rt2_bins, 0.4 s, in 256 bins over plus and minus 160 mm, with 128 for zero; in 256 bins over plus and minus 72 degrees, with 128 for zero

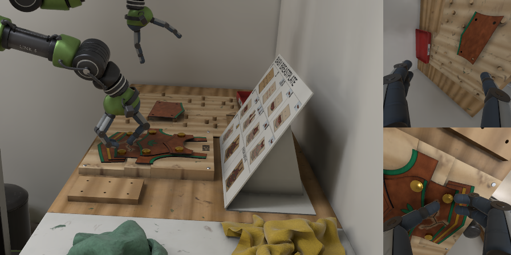R 360 -195 21, 0 0 -100, -91 -41 0, 24, tips 0 -21 130, 12 20 131, -12 20 131. L 442 269 196, 58 8 -81, -80 -11 -59, 126, tips 0 75 145, 12 -74 147, -12 -74 147. Base. Camera 465 -1261 453, 6 94 -33, 100 -5 4

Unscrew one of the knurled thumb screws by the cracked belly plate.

0 128 127 122 128 128 128 207 128 128 128 128 128 128 128 128 128 128 128 128 128 128 128 0 128 128 128 128 128 128 128 128 128 128 128 128
